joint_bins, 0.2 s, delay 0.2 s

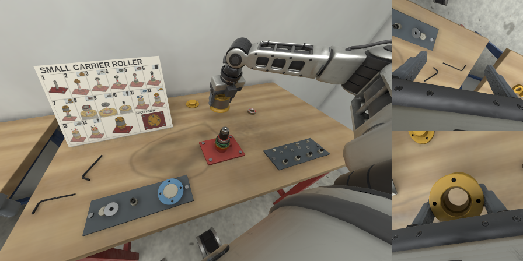R joints 101 66 -99 103 79 -76 48, 500 -347 120, 33 -7 -94, -18 -98 1, 75. L joints 126 72 -107 132 109 -96 59, 306 264 183, 0 0 -100, 0 100 0, 110. Torso joints 363. Base. Camera 114 -38 420, 64 -32 -70, -45 -89 0

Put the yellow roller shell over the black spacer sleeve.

135 133 131 153 134 120 138 151 128 128 128 128 128 128 128 255 128 128 128 128
